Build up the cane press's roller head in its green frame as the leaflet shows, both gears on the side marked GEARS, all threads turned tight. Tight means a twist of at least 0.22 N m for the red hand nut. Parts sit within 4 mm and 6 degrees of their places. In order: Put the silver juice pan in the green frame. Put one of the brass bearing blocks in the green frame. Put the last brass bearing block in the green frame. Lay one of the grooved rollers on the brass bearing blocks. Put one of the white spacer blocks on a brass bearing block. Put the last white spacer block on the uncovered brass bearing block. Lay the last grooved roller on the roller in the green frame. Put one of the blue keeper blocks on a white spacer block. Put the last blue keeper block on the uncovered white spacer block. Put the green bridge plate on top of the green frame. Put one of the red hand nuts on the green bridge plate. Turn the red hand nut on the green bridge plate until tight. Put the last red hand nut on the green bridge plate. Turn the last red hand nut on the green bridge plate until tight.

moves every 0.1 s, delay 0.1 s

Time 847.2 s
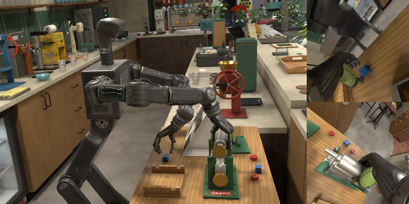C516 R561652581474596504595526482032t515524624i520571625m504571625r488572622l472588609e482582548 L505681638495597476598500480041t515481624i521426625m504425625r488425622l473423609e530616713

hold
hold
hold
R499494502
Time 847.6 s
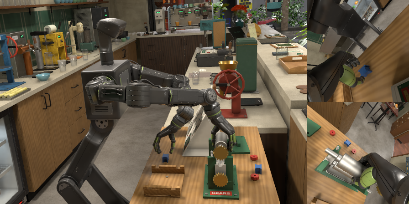C516 R561653581474596504595526484032t515524624i520571625m504571625r488572622l472588609e483583548 L504681638495597476598500480041t515481624i521426625m504425625r488425622l473423609e530616713

hold
L499499503
hold
hold
hold
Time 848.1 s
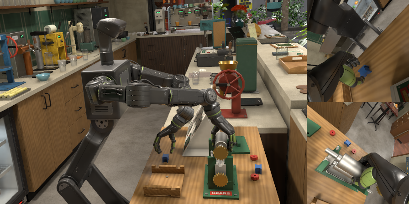C516 R561653581474596504595526483032t515524624i520571625m504571625r488572622l472588609e483583548 L505681639495597476598500480041t515481624i521426625m504425625r488425622l473423609e530616713

R498499502502499499500 L498504501500501499500
R497505502505498498500 L497510501
R496516502505498499500 L497512501
R497522502504499499500 L498511502
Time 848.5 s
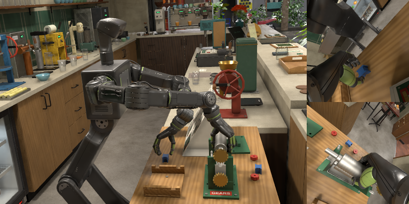C516 R561656581475597508596526486032t515524624i520571625m504571625r488572622l472588609e482584547 L504684639495597477598500479041t515481624i521426625m504425625r488425622l473423609e529617713

R498519501 L499507502
R499511501
R500504502
R499503502
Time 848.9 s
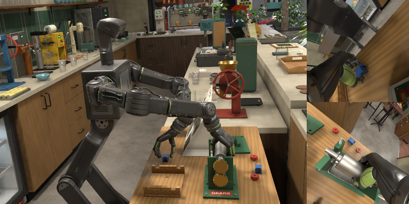C516 R560665581475596511596526488032t515524624i520571625m504571625r488572622l472588609e482589547 L504686639495597477598500479041t515481624i521426625m504425625r488425622l473423609e529619713

R499499501
R499496501
hold
hold
R499499501t500517496i501489498m500494498r500497499 Lt500488500i500511500m500511500r500512500l500512500
